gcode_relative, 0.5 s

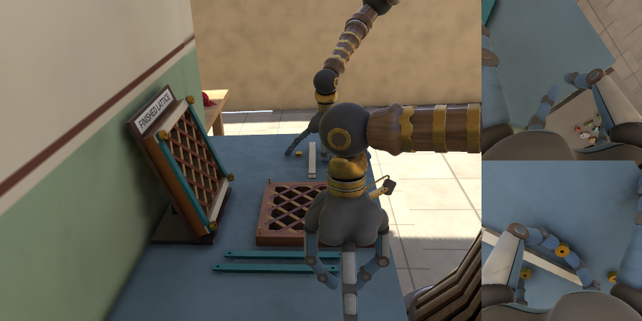R 486 -301 2, 0 0 -100, 16 99 0, 21, tips 0 -20 162, 141 0 161, 0 20 162, -142 0 160. L 480 562 170, 0 0 -100, -100 1 0, 19, tips 0 19 179, 144 0 159, 0 -19 179, -146 0 158. Base. Camera 527 1216 713, 16 -89 -42, -99 -14 -9

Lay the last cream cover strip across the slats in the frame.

T1 G91 G1 X-0.5 Y29.1 Z-0.2 A0.0 B0.0 C0.0 S6.0
T2 G91 G1 X0.0 Y0.0 Z0.0 A0.0 B0.0 C0.0 S18.9
